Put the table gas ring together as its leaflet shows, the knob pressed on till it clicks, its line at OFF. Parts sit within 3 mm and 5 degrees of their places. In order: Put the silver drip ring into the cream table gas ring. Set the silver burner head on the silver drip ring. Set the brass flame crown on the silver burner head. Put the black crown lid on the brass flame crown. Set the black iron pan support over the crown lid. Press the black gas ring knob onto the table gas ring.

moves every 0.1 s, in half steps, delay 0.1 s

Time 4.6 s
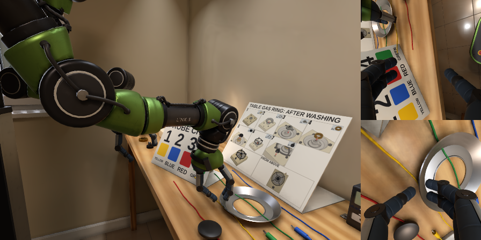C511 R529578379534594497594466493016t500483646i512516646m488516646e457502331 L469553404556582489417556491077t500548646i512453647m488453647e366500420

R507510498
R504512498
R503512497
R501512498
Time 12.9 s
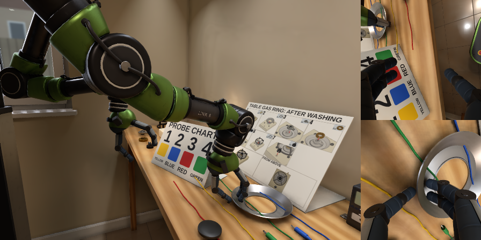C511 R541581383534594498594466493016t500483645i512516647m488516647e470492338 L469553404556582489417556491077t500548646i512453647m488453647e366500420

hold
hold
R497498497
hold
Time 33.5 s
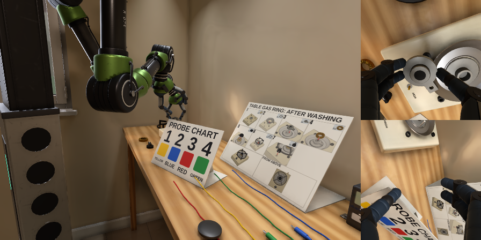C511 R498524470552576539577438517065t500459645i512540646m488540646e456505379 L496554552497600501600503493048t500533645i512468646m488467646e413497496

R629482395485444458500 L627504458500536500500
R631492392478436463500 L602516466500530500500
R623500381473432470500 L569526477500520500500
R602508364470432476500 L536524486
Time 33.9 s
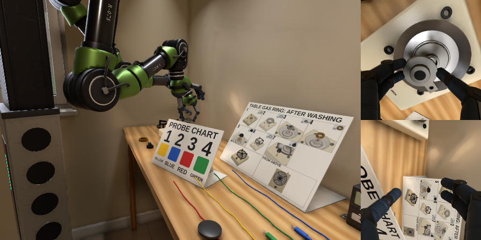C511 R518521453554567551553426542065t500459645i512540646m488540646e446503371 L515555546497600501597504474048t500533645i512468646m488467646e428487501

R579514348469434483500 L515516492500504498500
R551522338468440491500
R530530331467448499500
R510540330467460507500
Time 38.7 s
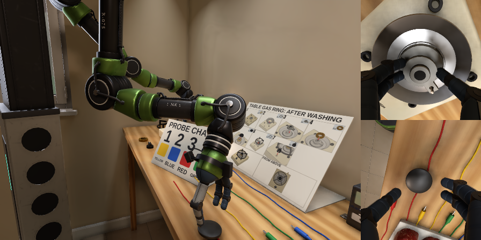C511 R519572354501600502566498575065t500459645i512540646m488540646e448505393 L519564545497600501596503471048t500533645i512468646m488467646e435481504

Lt500488497
Lt500494499i500505499m500505499
L498498498t500501500i500499500m500499500
L498496498t500502500i500498500m500498500
L496490499t500503500i500497500m500497500
L496470499t500503500i500496500m500496500
L492446499t500502500i500497500m500498500
L465428495t500504500i500496500m500497500
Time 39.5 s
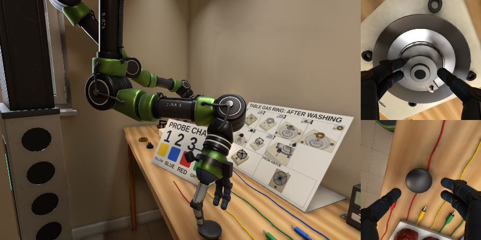C511 R519572354501600502566498575065t500459645i512540646m488540646e448505393 L519563545497600501596503471054t500536645i512465646m488464646e434482503

L430424491500502500500
L393446487
L368474484
L354500485500502500500
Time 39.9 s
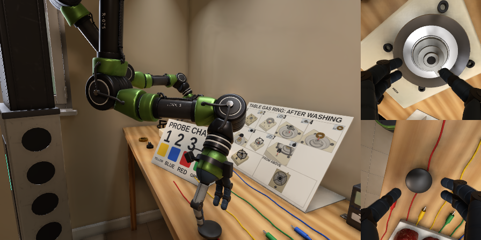C511 R519572354501600502566498575065t500459645i512540646m488540646e448505393 L511552544498600501596502470061t500540645i512462646m488461646e425490499

L352514483
L352522483498502500500
L353524483498502502500
L353526481498502502500
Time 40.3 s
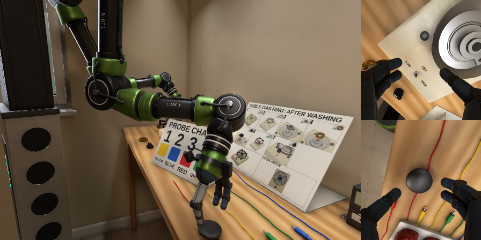C511 R519572354501600502566498575065t500459645i512540646m488540646e448505393 L488553542498600501595502470061t500540645i512462646m488461646e407500490

L353528481500504502500
L353532481
L357538482
L372552484500502500500
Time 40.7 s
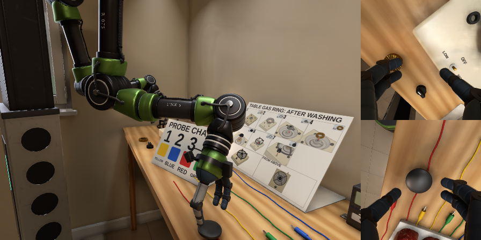C511 R519572354501600502566498575065t500459645i512540646m488540646e449505393 L465558539498600501595502468061t500540645i512462646m488461646e392505480

L393566487
L428568491
L459560494
L481538497
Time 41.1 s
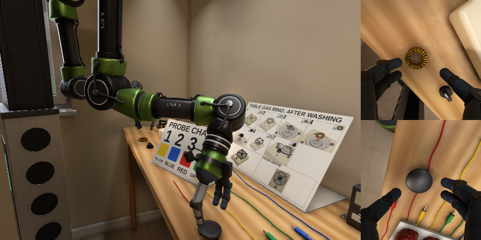C511 R519572354502600502566498575065t500459645i512540646m488540646e449505393 L447567537498600501594502467061t500540645i512462646m488461646e384506471

hold
hold
L498502498
hold
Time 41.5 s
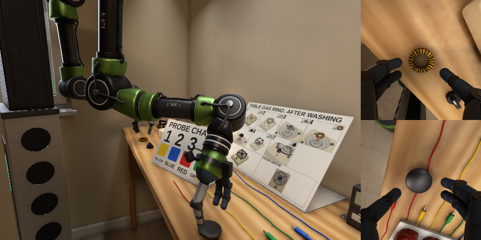C511 R519572354501600502566498575065t500459645i512540646m488540646e449505393 L445572537498600501594502467061t500540645i512462646m488461646e383506470

hold
L500522500
L500542500500500502500
L500556500
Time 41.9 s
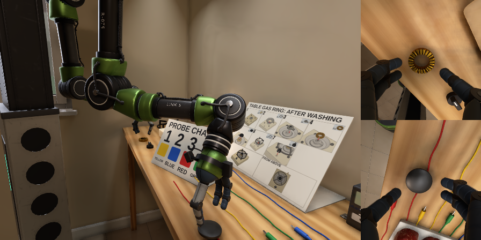C511 R519572354501600502566498575065t500459645i512540646m488540646e449505393 L445573537498600501594502467061t500540645i512462646m488461646e383506470

L500554500t500496500i500504500m500504500
L498540500t500495500i500505500m500505500
L498524498m500505500
Lt500495500i500505500m500505500
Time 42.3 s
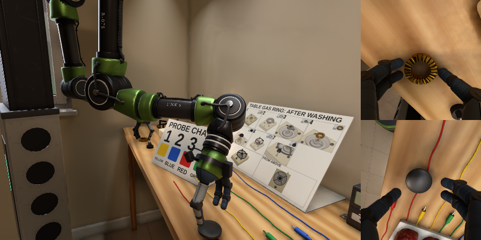C511 R519572354501600502566498575065t500459645i512540646m488540646e449505393 L445582537497600501594503467054t500536645i512465646m488464646e385506472

Lt500500501i500505500m500505500
Li500505500m500505500
Lt500498500i500501500m500501500
Lt500491498i500503499m500504499
Lt500485497i500507499m500507499
Li500509498m500509498
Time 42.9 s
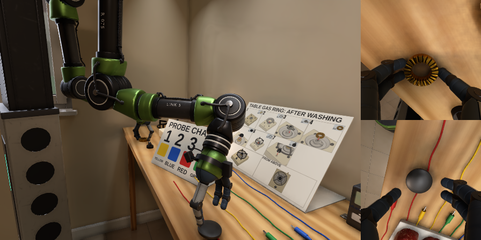C511 R519572354501600502566498575065t500459645i512540646m488540646e449505393 L445582537497600501594503467050t500535645i512468646m488468647e385506472

Lt500486497i500510498m500511498
Li500511498
hold
L498494500
L500472500
L504444499
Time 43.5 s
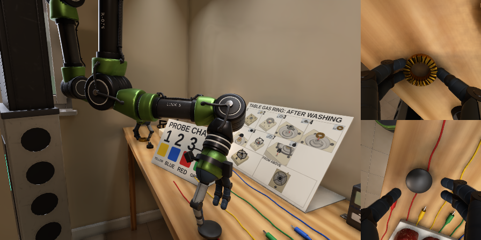C511 R519572354501600502566498575065t500459645i512540646m488540646e449505393 L445582537497600501594503467048t500533645i512468646m488468646e385506472

L518410501
L537390502500502498500
L568390505
L597404509500504500500
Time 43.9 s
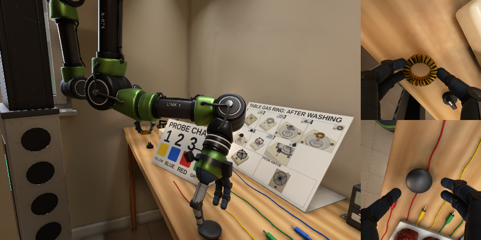C511 R519572354501600502566498575065t500459645i512540646m488540646e449505393 L449569538498600501594503467048t500533645i512468646m488468646e385506472

L620428513
L634448513500504500500
L642464514
L644472514500504498500
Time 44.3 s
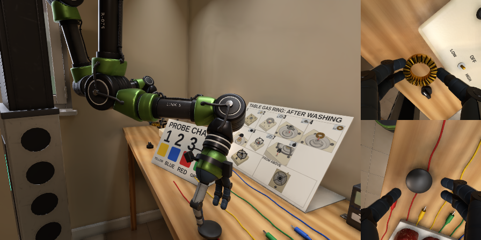C511 R519572354501600502566498575065t500459645i512540646m488540646e449505393 L468558540497600501594503465048t500533645i512468646m488468646e393505480

L644474514500504498500
L644476514500504498500
L646478513500504498500
L644480514
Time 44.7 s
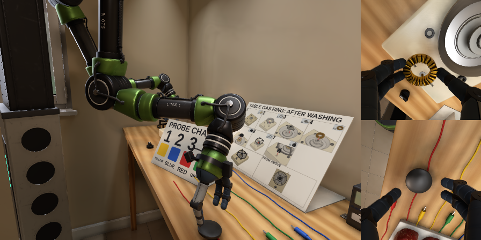C511 R519572354501600502566498575065t500459645i512540646m488540646e448505393 L491554542497600501593503463048t500533645i512468646m488468646e408499491

L638488513500504498500
L626498513
L595512509
L561522504
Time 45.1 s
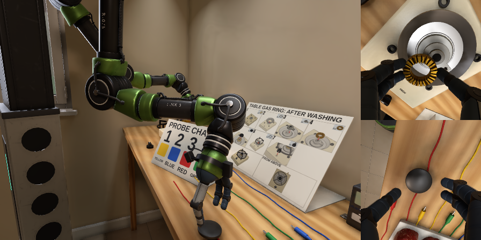C511 R519572354501600502566498575065t500459645i512540646m488540646e448505393 L513554545497600500592503461048t500533645i512468646m488468646e426489500

L529520502
hold
hold
hold
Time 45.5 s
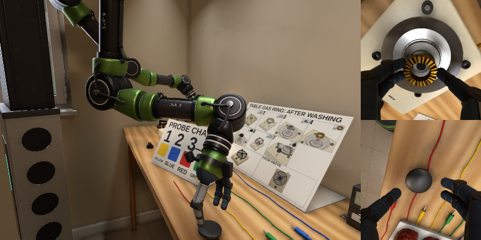C511 R519572354501600502566498575065t500459645i512540646m488540646e448505393 L519557545498600501592502461048t500533645i512468646m488468646e434482503

hold
hold
L498500500
L500504498
L500506498
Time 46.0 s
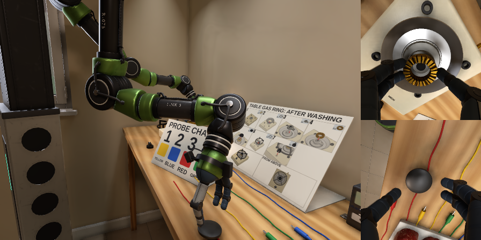C511 R519572354501600502566498575065t500459645i512540646m488540646e448505393 L519557545498600501592502461048t500533645i512468646m488468646e434482503

L498508498
L498510498
L498510498
L498512498
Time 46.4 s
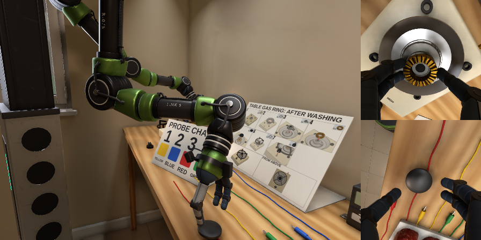C511 R519572354501600502566498575065t500459645i512540646m488540646e448505393 L519559545498600501592502461048t500533645i512468646m488468646e434482504

L498510498
L498508498
hold
hold
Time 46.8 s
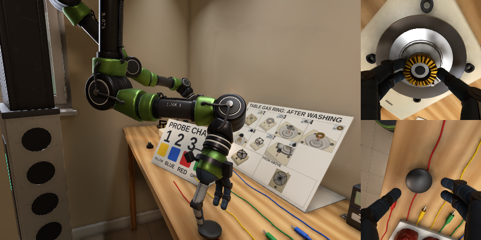C511 R519572354501600502566498575065t500459645i512540646m488540646e448505393 L519561545498600501592502461048t500533645i512468646m488468646e435481504

hold
R496522499 Lt500490498i500508499m500508499
R495542497 L498498500t500497500i500503500m500503500
R495556497 Lt500501500i500499500m500499500
R498554498t500504500i500496500m500496500 L498496500t500502500i500498500m500498500
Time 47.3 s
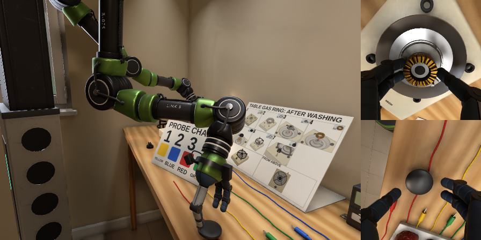C511 R518575354501600502566498575065t500459645i512540646m488540646e449505393 L519561545498600501592502461048t500533645i512468646m488467647e435481504

R498540498t500505500i500495500m500495500 Lt500503500i500497500m500497500
R498524498t500505500i500495500 Lt500504500i500496500m500496500
Rt500505500i500495500m500495500 Lt500503500
Rt500500501i500495500m500495500 Li500497500
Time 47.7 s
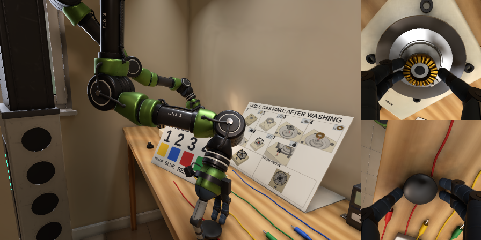C511 R518582353501600502566498575057t500462645i512536646m488536646e450505393 L519560545498600501592502461055t500537645i512465647m488464647e435481504

Rt500499500i500495500m500495500 L496498499
Rt500502500i500499500m500499500
Rt500508499i500497500m500497500 Lt500501500
Rt500513498i500495499m500495499
Rt500513498i500493499m500493499
